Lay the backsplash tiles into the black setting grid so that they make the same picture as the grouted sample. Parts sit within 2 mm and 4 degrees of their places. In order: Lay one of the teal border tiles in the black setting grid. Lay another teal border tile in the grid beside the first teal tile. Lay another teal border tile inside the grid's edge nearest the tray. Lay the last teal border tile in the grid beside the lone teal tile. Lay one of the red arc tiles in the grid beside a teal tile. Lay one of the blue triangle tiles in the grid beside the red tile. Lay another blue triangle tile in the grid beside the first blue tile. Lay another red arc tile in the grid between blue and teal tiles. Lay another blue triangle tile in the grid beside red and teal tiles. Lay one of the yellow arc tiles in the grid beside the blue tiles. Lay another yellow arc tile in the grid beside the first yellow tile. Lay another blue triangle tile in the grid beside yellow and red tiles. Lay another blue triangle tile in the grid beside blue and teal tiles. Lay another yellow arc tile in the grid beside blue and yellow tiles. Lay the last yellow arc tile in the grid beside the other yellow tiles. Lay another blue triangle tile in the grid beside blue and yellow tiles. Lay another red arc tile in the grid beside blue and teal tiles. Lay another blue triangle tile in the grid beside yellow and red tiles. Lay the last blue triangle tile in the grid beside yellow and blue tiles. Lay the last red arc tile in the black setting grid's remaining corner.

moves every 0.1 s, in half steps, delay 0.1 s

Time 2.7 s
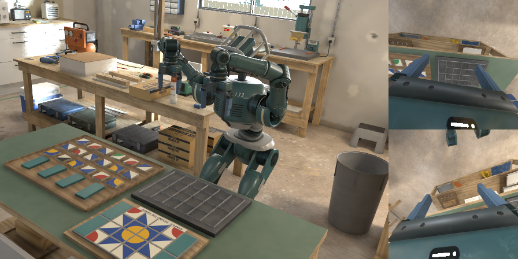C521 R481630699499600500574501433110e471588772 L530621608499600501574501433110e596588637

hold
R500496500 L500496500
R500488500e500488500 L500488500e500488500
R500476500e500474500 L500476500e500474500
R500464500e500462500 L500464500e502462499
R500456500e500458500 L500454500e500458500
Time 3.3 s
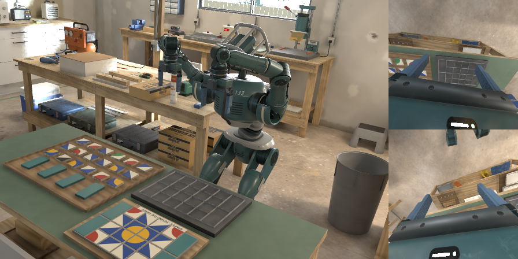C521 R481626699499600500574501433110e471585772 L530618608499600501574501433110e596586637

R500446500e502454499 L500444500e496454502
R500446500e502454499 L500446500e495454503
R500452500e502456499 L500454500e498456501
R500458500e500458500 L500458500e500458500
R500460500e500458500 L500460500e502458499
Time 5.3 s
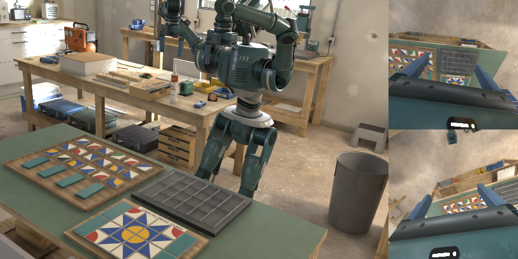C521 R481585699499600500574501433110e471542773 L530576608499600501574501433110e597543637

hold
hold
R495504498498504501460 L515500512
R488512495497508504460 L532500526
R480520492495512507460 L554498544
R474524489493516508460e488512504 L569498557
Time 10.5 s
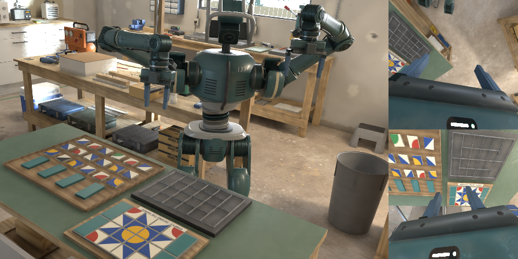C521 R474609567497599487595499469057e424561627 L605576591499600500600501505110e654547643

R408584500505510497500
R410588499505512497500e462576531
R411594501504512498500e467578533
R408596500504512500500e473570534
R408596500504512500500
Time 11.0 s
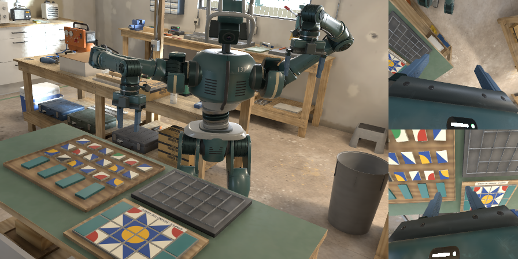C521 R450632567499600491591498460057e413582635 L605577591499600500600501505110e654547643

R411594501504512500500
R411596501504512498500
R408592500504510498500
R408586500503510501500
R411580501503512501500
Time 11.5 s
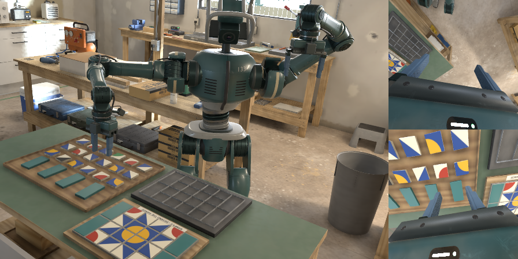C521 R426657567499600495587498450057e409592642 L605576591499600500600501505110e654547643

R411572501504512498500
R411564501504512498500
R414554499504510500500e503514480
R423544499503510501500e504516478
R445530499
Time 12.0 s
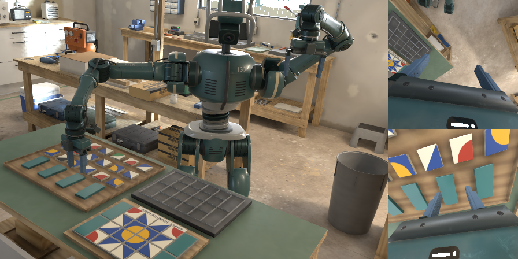C521 R403674567500600499581499442057e410596639 L605577591499600500600501505110e654547643

R468518499501504502500
R487508500
hold
R500500500
hold
R502502499
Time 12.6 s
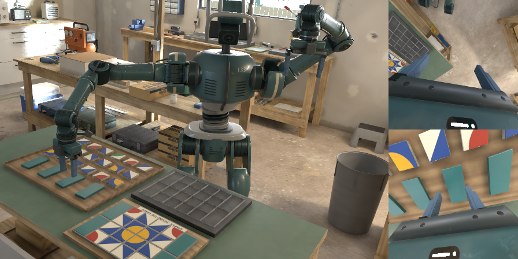C521 R397678566500600500580500440057e411597636 L605576591500600500600501505110e654547643

R505510497
R511518495
R509526495499498498500
R505530497
R502526499500500500500
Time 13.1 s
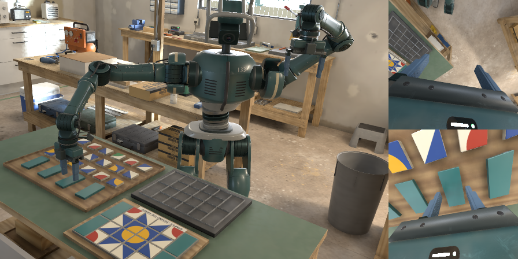C521 R399682566500600500580499440057e411598634 L605576591499600500600501505110e654547643

R500516500
R500508500
hold
hold
R500500500500500500473
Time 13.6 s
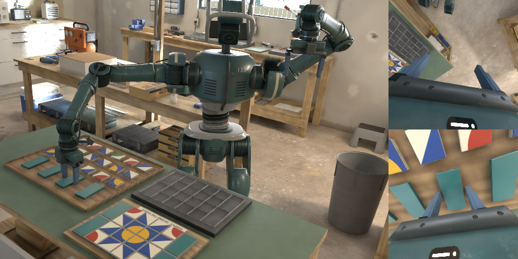C521 R399685565500600500580500440057e412599633 L605576591499600500600501505110e654547643

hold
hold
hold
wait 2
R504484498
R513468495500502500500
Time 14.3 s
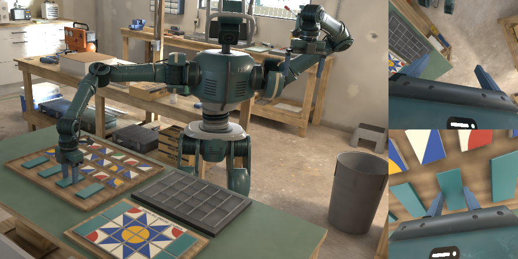C521 R399685565500600500580500440047e412599633 L605576591499600500600501505110e654547643

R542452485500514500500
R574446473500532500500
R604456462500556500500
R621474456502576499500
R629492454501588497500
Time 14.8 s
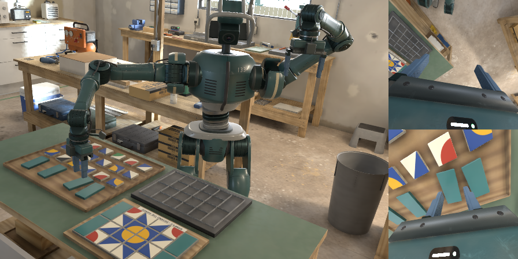C521 R413674561500600500565500424045e412596632 L605576591500600500600501505110e654547643

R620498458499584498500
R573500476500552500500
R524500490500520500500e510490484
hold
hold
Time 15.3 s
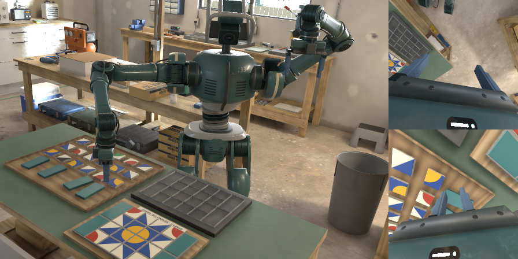C521 R435673553500600500517500401030e417594622 L605576591499600500600501505110e654547643

hold
R483500506500486500527
R460500514500470500500
R430502525500452500500
R409504533500438500500
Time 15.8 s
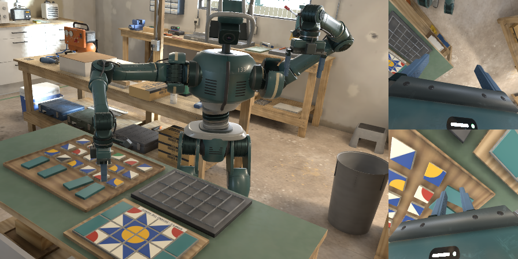C521 R432673554500600500526500404030e416594624 L605577591499600500600501505110e654547643

R401510535500434500500
R406514532500438500500
R431514524500456500500
R460512514500474500500
R483506506
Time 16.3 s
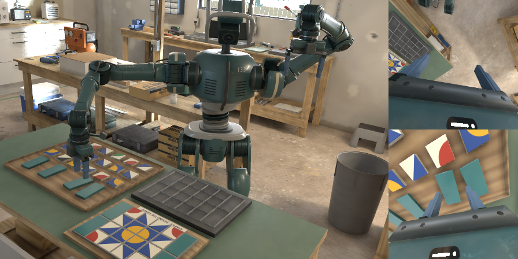C521 R409676562501600500570499428057e412597633 L605576591499600500600501505110e654547643

hold
R500500500
hold
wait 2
R500510500501502502500
R500522500
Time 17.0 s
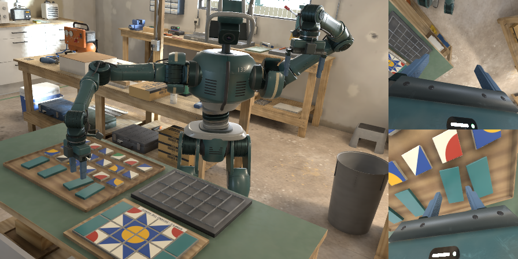C521 R407676562501600500573500432057e412597634 L605576591499600500600501505110e654547643

R497534499500502500500
R497536499
R500528500500502500500
R500518500
R500508500
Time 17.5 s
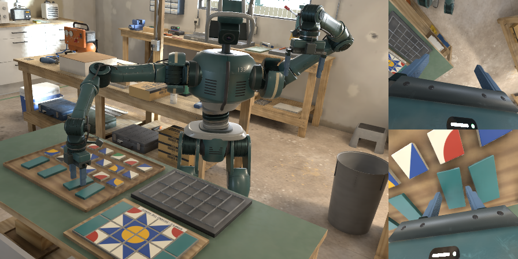C521 R407684562500600500572500430057e413599631 L605576591500600500600501505110e654547643

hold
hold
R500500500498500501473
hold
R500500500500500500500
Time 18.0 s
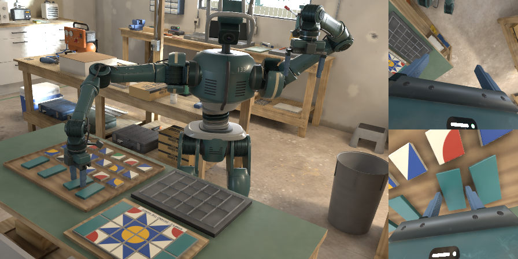C521 R407685562500600500572500430052e413599631 L605576591499600500600501505110e654547643

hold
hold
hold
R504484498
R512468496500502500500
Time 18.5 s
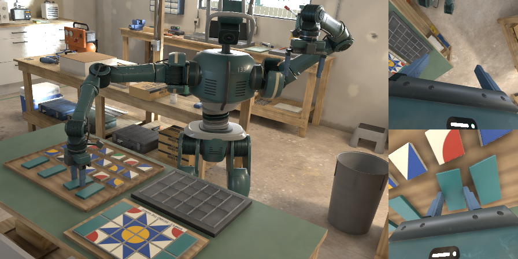C521 R407685562500600500572500430047e413599631 L605576591499600500600501505110e654547643

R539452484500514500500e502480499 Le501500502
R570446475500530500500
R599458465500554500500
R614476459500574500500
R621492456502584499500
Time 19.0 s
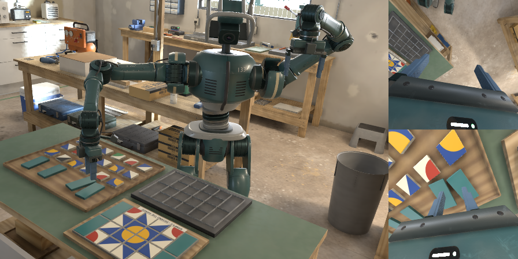C521 R423674557499600500549500413036e413595629 L605576591499600500600501505110e654547643

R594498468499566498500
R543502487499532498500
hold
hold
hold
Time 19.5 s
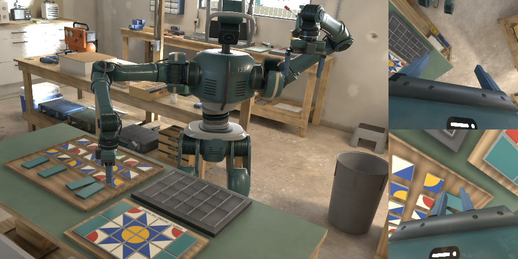C521 R438673552500600500515500401030e418594620 L605576591500600500600500505110e654547643

hold
R480500506500486500527
R456500511500470500500
R424502519500454500500
R401504526500440500500
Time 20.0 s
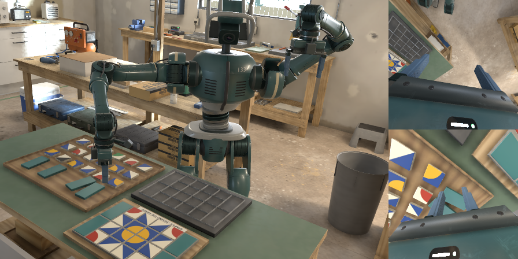C521 R432673553500600500528500404046e417594622 L605576591499600500600501505110e654547643

R391510529500436500500
R401514526500440500500
R426514518500458500500
R458510510500476500500
R482506505
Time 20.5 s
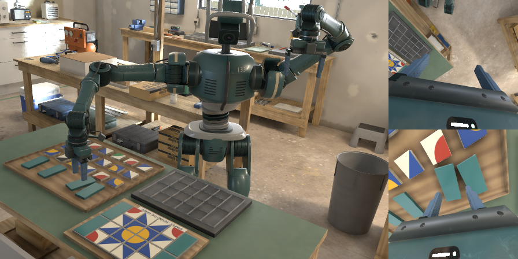C521 R409676559501600500569499427057e413597630 L605576591499600500600501505110e654547643

hold
hold
hold
R500512500501500502500
R500524500
R501536502501502502500
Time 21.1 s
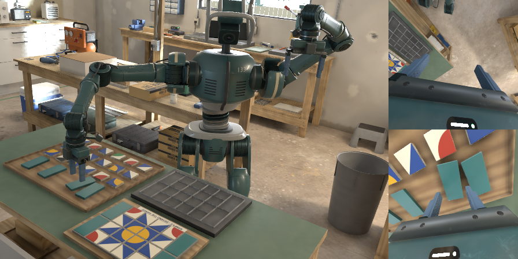C521 R408678559500600500570500429057e413598630 L605576591499600500600501505110e654547643

R500538500
R498532501
R500520500
hold
hold
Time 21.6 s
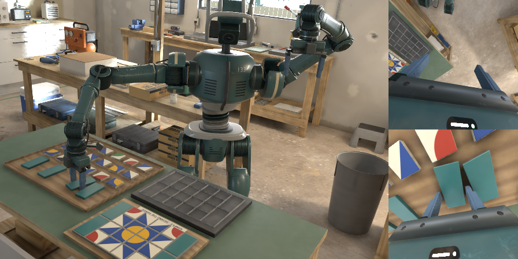C521 R408686560500600501570501428057e414600628 L605576591499600500600501505110e654547643

hold
R500500500500500500473
hold
hold
hold
hold
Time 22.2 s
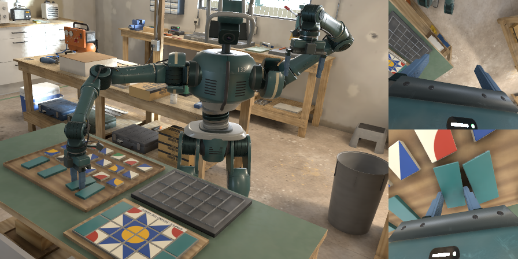C521 R408686559500600500570501428047e414600628 L605576591499600500600501505110e654547643

hold
R504484498
R512466496500502500500e496484506
R538448487497514499500e497478504 Le500496500
R570444480500530500500
R599456469500554500500
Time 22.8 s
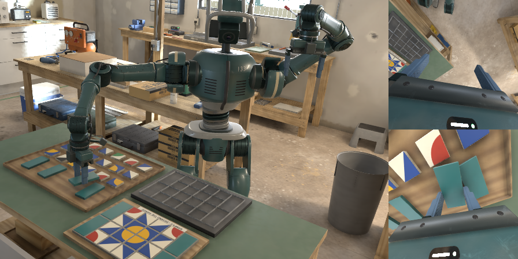C521 R413678558500600499565500424047e413597629 L605576591500600500600500505110e654547643

R616474463500572500500
R624488461499584498500
R625496463499586498500e538484438
R623500464499588498500e543486435
R625498463500590500500e549490434
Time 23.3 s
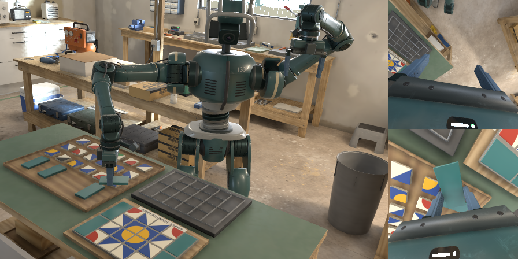C521 R443673549500600500504500400047e419594618 L605577591500600500600500505110e654547643

R625500463500590500500e558496430
R625502463500588500500e567492430
R622500462499588498500
R623500464499588498500
R625500463500588500500
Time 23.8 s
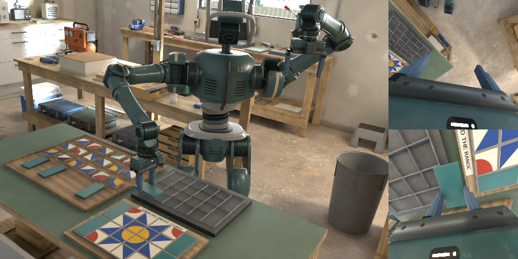C521 R475673539500600500431500427047e435592600 L605576591500600500600500505110e654547643

R624500461500588500500
R624498461498588501500
R622498462497588499500
R621502465498586501500
R621506465500586500500
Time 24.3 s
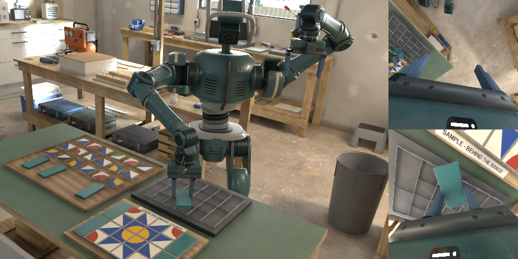C521 R507673530500600500400500497047e460594586 L605576591500600500600500505110e654547643

R617510465500584500500
R604514467497576499500
R576516477498552501500
R545512486498528501500
R517506494499512498500
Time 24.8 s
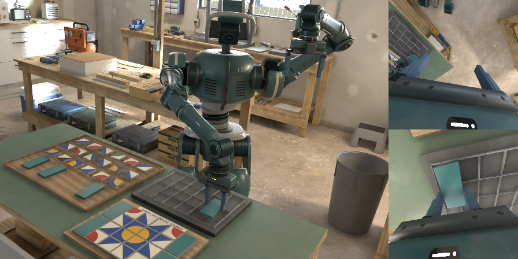C521 R533677523499600501416499555047e491602582 L605576591500600500600501505110e654547643

R503502496499504498500
hold
hold
R501504497
R502510495498500501500
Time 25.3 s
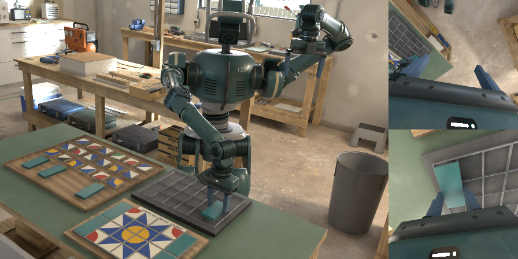C521 R534677522500600500418500557047e494604583 L605576591499600500600501505110e654547643

R503516496
R501518497
R500516500
R500512500
R500506500
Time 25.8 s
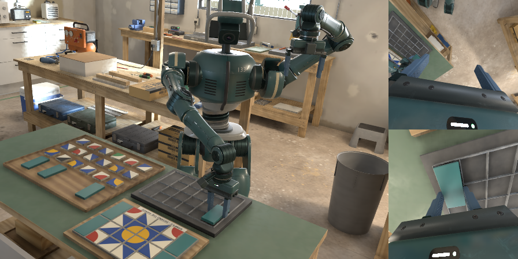C521 R535681521500600500418500558047e497607583 L605576591499600500600501505110e654547643

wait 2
R500500500
R500498500
R500492500
R500484500
R500484500
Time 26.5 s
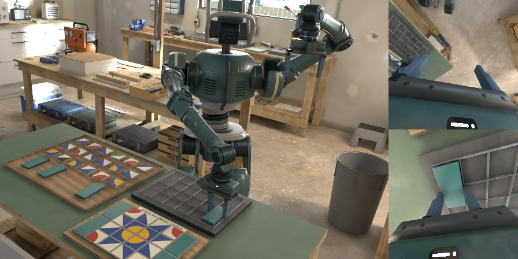C521 R535681521500600499418500557047e497607584 L605576591499600500600501505110e654547643

R500486500
hold
hold
hold
R499506498502498499500
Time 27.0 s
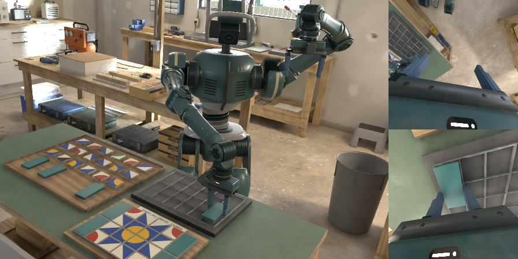C521 R535679521500600499418500558047e496605583 L605576591499600500600501505110e654547643

R499512498504498500500
R499516498
R502512499
R500506500
hold
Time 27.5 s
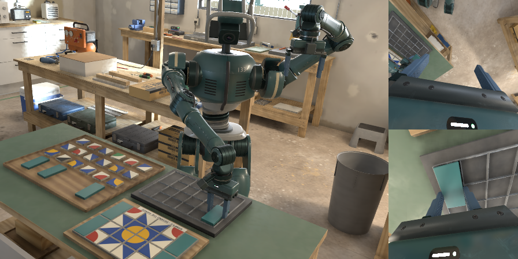C521 R535682521500600502418499557047e500608584 L605576591499600500600501505110e654547643

hold
hold
R500492500
R500484500
R500482500
R500486500
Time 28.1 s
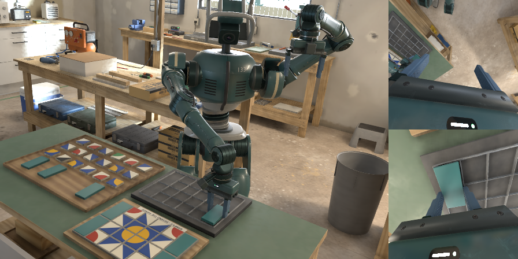C521 R535680521500600501418499557047e499607584 L605576591499600500600501505110e654547643

R500492500
hold
hold
hold
R500508500
R500514500499500498500
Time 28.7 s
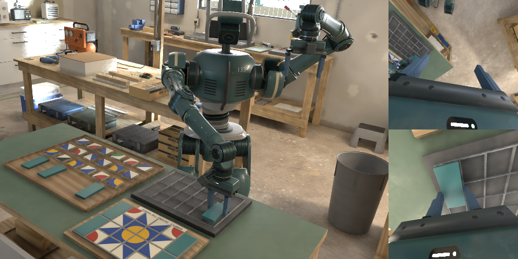C521 R535679521500600501418499557047e498606584 L605576591499600500600501505110e654547643

R500516500
R498514501
hold
hold
hold
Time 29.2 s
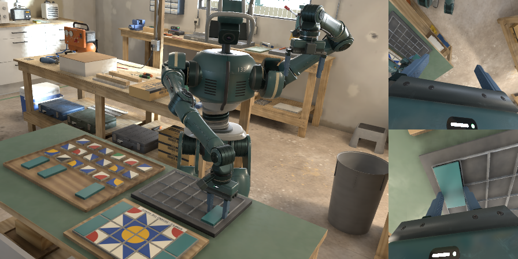C521 R535682521501600501418500557047e498608584 L605576591499600500600501505110e654547643

R500500500500500500510
hold
R500500500
hold
R500498500
R496490500
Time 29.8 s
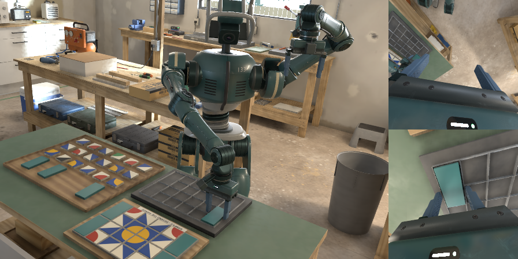C521 R534682521501600501418500557057e499608584 L605576591499600500600501505110e654547643

R483480502
R452472511
R419468521e387440490
R388472528500498500500
R372484534
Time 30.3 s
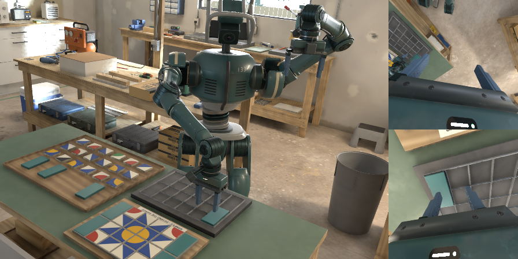C521 R523676524501600501418500557057e484600582 L605576591499600500600501505110e654547643

R364494538
R364498536500498500500
R365500535500496500500
R365500535
R364500536501498502500
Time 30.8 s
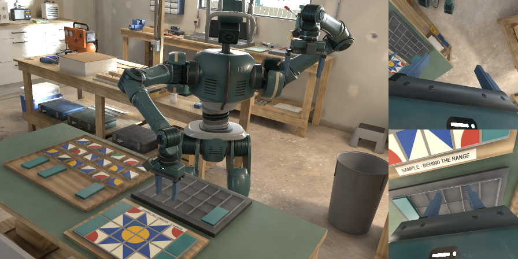C521 R488674533501600500416501555057e451592590 L605577591499600500600501505110e654547643

R364500536501498502500e419490557
R364500536501496502500
R365500535
R364502536500498500500e432522569
R363506535500498500500e443520565
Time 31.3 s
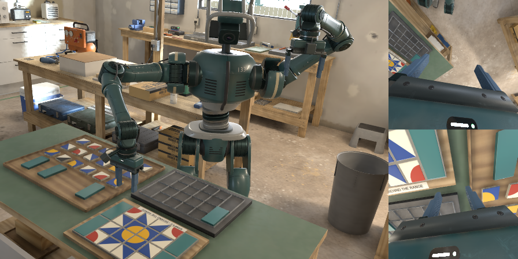C521 R452674542500600500415500553057e429591606 L605576591499600500600501505110e654547643

R367514535e455520557
R382520529501498502500e470516542
R415522523e482514527
R448518513e492506515
R476510506
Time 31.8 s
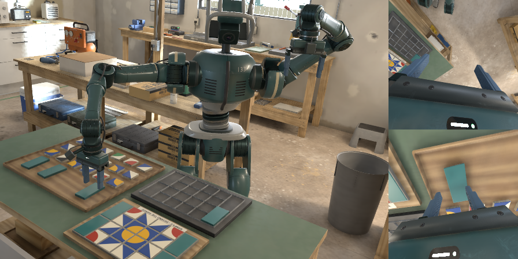C521 R423679549500600500414500552057e419596619 L605576591499600500600501505110e654547643

R493502499498500501500
R500500500
hold
R500502500
R500514500
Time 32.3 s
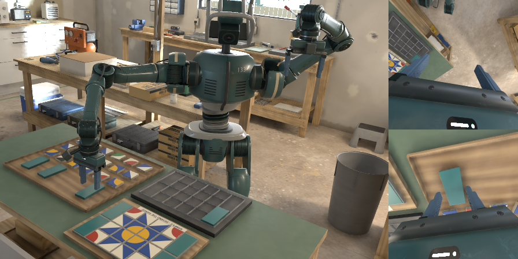C521 R421679550500600500414500552057e418596619 L605576591499600500600501505110e654547643

R498528501
R498530501
R500520500
R500508500
hold
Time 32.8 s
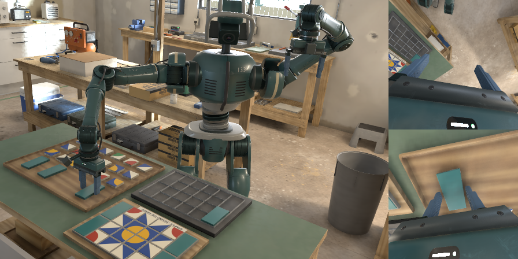C521 R421685550500600500414500552057e419598618 L605576591499600500600501505110e654547643

hold
R500500500502500499473
hold
R500500500500500500500
hold
hold
